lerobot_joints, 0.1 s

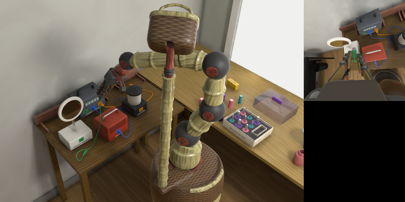R joints -28 -26 19 117 6 38 28, 434 237 1121, 43 31 -85, 2 -94 -33, 16. Torso joints 102. Base. Camera -783 827 2221, 61 -45 -65, -58 -81 2
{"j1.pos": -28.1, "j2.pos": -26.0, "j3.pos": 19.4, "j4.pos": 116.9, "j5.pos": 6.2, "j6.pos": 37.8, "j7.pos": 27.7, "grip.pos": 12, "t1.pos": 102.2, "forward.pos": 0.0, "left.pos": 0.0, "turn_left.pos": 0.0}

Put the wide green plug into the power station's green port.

{"j1.pos": -25.4, "j2.pos": -20.7, "j3.pos": 21.1, "j4.pos": 113.8, "j5.pos": 10.9, "j6.pos": 37.0, "j7.pos": 19.4, "grip.pos": 7, "t1.pos": 102.2, "forward.pos": 0.1, "left.pos": 0.0, "turn_left.pos": 0.0}
